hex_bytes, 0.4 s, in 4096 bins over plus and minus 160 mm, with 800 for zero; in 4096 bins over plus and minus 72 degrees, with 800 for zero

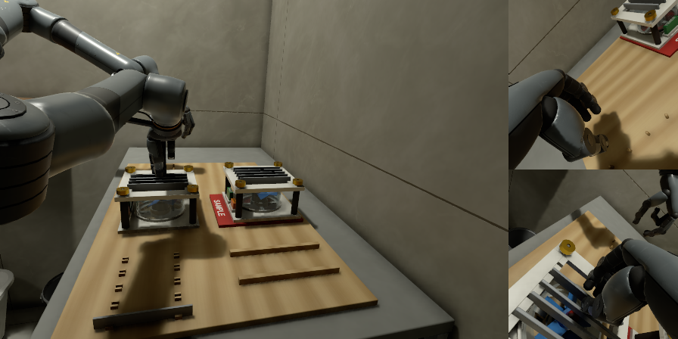R -215 238 674, -1 100 6, -34 -6 94, 8, tips 17 34 123, 25 59 124, 6 58 125, -14 42 56. L -241 201 955, 0 100 0, -100 0 -8, 30, tips 17 -23 123, 26 -70 125, 6 -70 125, -13 -40 67. Base. Camera 1171, 2 31 95, 100 -7 0

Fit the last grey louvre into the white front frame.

8385ED6BC7FB803808E097FF80F80D80280D8008008287FF7FE7E9854800800800800800800B06800800800800800800800800800800800800800800800
